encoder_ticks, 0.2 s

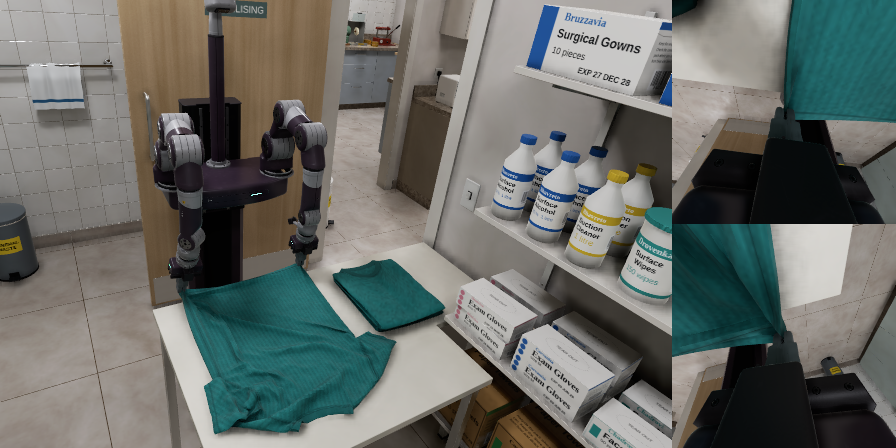R joints 4 41 40 104 -49 12 46, 284 -238 844, -24 -14 -96, 0 -99 14, 3. L joints 1 30 58 93 -4 12 1, 287 196 844, -22 1 -98, -4 -100 0, 3. Torso joints 799. Base. Camera 1556 -493 1815, -73 48 -48, 50 86 10
2093,2517,2501,3235,1495,2181,2569,3,2059,2385,2704,3104,2003,2189,2057,3,799,0,0,2048

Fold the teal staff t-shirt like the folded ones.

2105,2571,2383,3312,1592,2157,2459,3,2052,2377,2693,3114,2067,2201,2009,0,799,0,0,2048
